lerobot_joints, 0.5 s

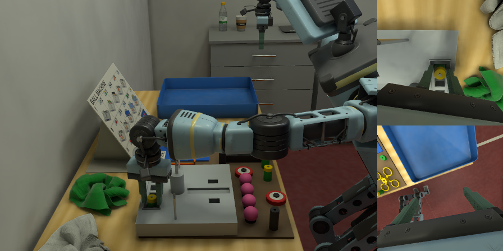R joints 39 119 8 103 122 -98 15, 380 -486 294, 0 0 -100, 0 -100 0, 110. L joints 123 35 -96 42 95 -88 -87, 673 407 70, 0 0 -100, 100 -8 0, 34. Torso joints 347. Base. Camera 408 1302 728, 15 -89 -42, -99 -16 -3
{"right_j1.pos": 39.1, "right_j2.pos": 118.7, "right_j3.pos": 7.9, "right_j4.pos": 103.1, "right_j5.pos": 121.7, "right_j6.pos": -98.0, "right_j7.pos": 15.4, "right_grip.pos": 100, "left_j1.pos": 123.4, "left_j2.pos": 34.5, "left_j3.pos": -96.0, "left_j4.pos": 42.0, "left_j5.pos": 94.7, "left_j6.pos": -88.2, "left_j7.pos": -87.3, "left_grip.pos": 30, "t1.pos": 346.8, "forward.pos": 0.0, "left.pos": 0.0, "turn_left.pos": 0.0}

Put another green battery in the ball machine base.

{"right_j1.pos": 39.1, "right_j2.pos": 118.7, "right_j3.pos": 7.9, "right_j4.pos": 103.1, "right_j5.pos": 121.7, "right_j6.pos": -98.0, "right_j7.pos": 15.4, "right_grip.pos": 100, "left_j1.pos": 128.2, "left_j2.pos": 36.7, "left_j3.pos": -94.1, "left_j4.pos": 47.5, "left_j5.pos": 94.0, "left_j6.pos": -93.9, "left_j7.pos": -84.0, "left_grip.pos": 35, "t1.pos": 346.8, "forward.pos": 0.0, "left.pos": 0.0, "turn_left.pos": 0.0}
